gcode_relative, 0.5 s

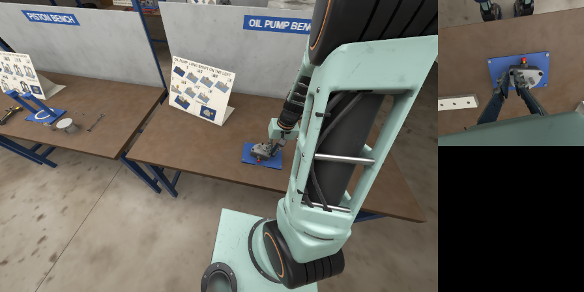R 414 -7 97, 0 0 -100, -14 99 0, 14. Base. Camera -9 150 671, 56 13 -82, 22 -98 0

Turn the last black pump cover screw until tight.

G91 G1 X0.1 Y-0.1 Z-0.1 A0.1 B0.4 C63.3 S13.8
